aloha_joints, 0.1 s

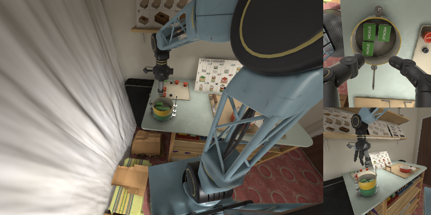R joints 3 4 13 111 -1 65 26, 563 92 250, 0 0 -100, 97 -26 0, 41, tips 0 -33 176, 30 125 157, 0 31 177, -30 125 157. Torso joints 472. Base. Camera 18 190 696, 66 -12 -74, -18 -98 0
[0.046, 0.068, 0.235, 1.940, -0.015, 1.139, 0.457, 0.27, 0.000, -0.033, 0.176, 0.030, 0.125, 0.157, 0.000, 0.031, 0.177, -0.030, 0.125, 0.157, 0.472, 0.000, 0.000, 0.000]

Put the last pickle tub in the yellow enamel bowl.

[0.073, 0.072, 0.222, 1.914, -0.016, 1.160, 0.305, 0.29, 0.000, -0.034, 0.176, 0.030, 0.125, 0.157, 0.000, 0.033, 0.177, -0.030, 0.124, 0.157, 0.472, 0.000, 0.000, 0.000]
